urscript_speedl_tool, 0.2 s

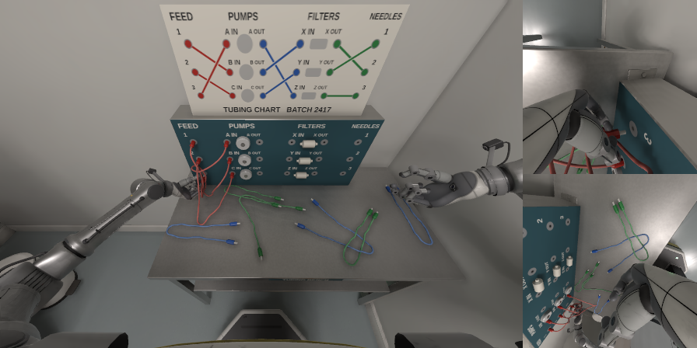R 358 345 309, -95 0 30, 0 100 -1, 17, tips 16 28 122, 17 74 123, 7 47 80, -11 43 71. L -267 596 535, 79 0 61, 0 -100 -1, 2, tips 18 -38 123, 19 -62 123, 7 -49 67, -11 -47 60. Base. Head 0 46. Camera 685, 0 72 69, 100 0 0

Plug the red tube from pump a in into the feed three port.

speedl(in_tool([0.000, 0.000, 0.000, 0.00, 0.00, 0.00]), a=5) # right
rq_move(212) # right
set_thumb([0.000, 0.000, 0.000]) # right
set_index([0.000, 0.000, 0.000]) # right
set_middle([0.000, 0.000, 0.000]) # right
set_ring([0.000, 0.000, 0.000]) # right
speedl(in_tool([0.005, 0.000, 0.001, 0.03, -0.04, -0.04]), a=5) # left
rq_move(255) # left
set_thumb([0.000, -0.007, -0.002]) # left
set_index([0.000, 0.006, -0.001]) # left
set_middle([0.000, 0.000, 0.000]) # left
set_ring([0.000, 0.000, 0.000]) # left
set_base([0.000, 0.000, 0.00])
set_head([0.00, 0.00])
